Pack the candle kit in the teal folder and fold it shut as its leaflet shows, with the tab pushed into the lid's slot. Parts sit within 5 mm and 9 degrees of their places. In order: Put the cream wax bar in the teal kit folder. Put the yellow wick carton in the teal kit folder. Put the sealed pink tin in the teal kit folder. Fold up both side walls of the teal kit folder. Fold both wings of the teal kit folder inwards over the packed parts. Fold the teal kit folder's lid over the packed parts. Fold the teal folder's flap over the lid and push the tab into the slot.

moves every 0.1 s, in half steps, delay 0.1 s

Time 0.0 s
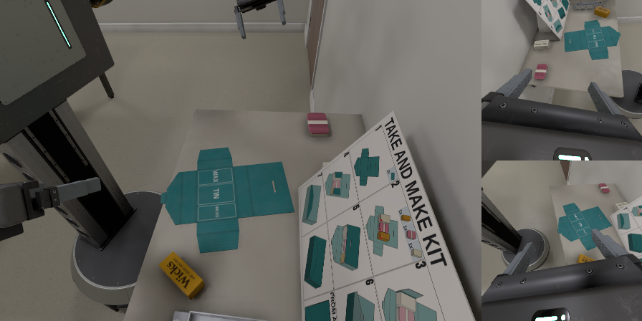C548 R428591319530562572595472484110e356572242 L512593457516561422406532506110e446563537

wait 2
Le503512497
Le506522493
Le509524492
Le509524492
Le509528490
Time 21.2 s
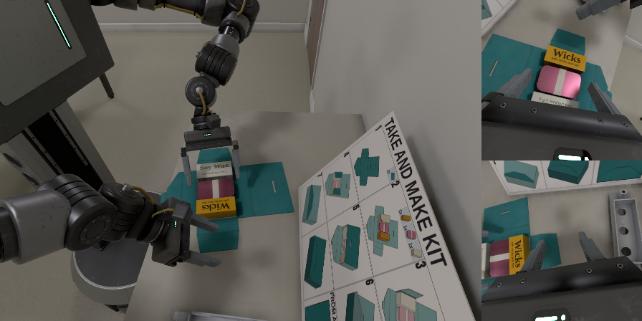C548 R483638315567574507511500401064e411551262 L478641361513574434402498478110e496582465

L499496548511452512500
L496498549511450512500
L496498549511450512500
L497500551511450514500e516418409
L497500553513450514500e513394393
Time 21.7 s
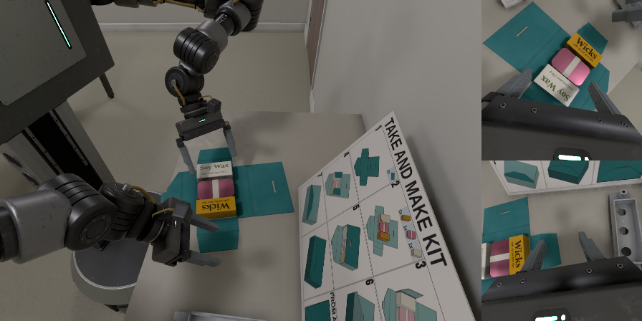C548 R483638315567574507510500401064e411551262 L477640374530581450422490438110e500569450

L499500554513450512500e503384384
L497498553513450512500e492390387
L496498555513450512500e480402398
L496498557513450512500e472410410
L496498557513450512500e469420428
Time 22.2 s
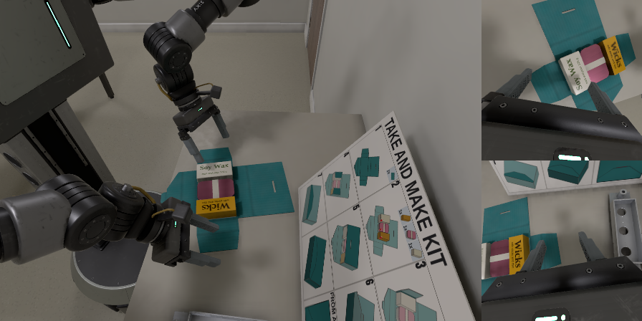C548 R483638315567574507510500401064e411551262 L476639388537589473458490410110e497543425

L494498557513450512500e476440453
L492498556513452514500e485464481
L490498555513452514500
L490500549511456512500
L493500529506472508500
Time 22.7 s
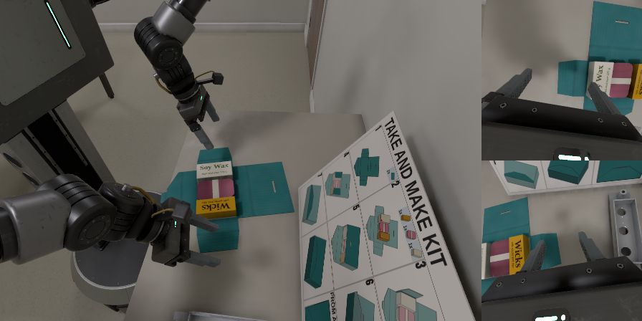C548 R483638315567574507511500401064e411551262 L475639402533594499502498400110e494533420

L497500510503490503500
hold
hold
R500508500500500500460 L500508500500500500460
R499516502500500500460 L500516500500500500460
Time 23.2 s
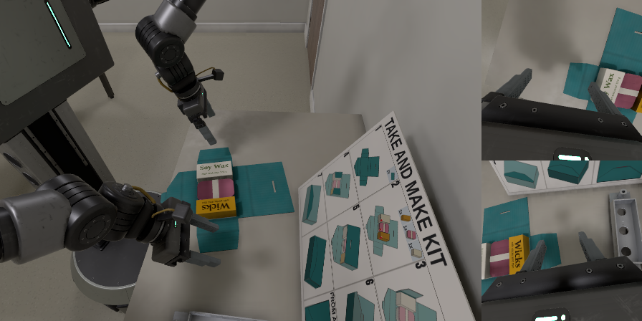C548 R483638315567574507511500401064e411551262 L474639405531595503510500401110e494533420

R499522502499500502460 L500522500500500500460
R500524500500500500460 L500524500500500500460
R498524499500500500465 L498524499500500500460
R498524501 L498524499500500500460
R499522502 L498524499500500500460
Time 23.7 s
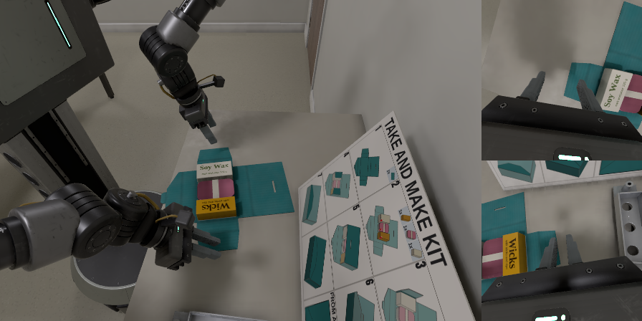C548 R483644315567574507510500401004e411556262 L474645404531595503511500401048e495540419

R499522502 L500522500500500500460
R500518500 L500518500
R500516500 L498516499
R499520502 L499520498
R498526506 L501524496
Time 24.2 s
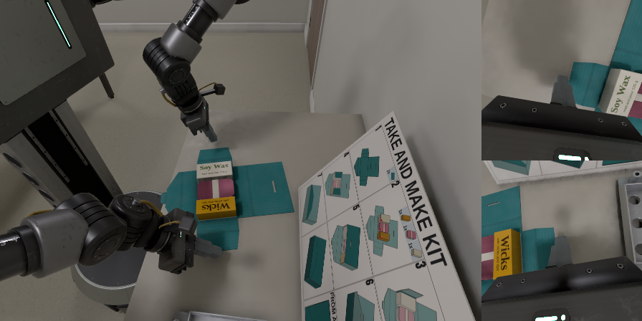C548 R483649315567574507510500401000e412561263 L474650404531595504511500401000e495546419

R498522508e494530498 L502522494
R498514508e490532497 L502514494
R498506506 L500506494
R498502506 L500502492
R500502508 L500502492
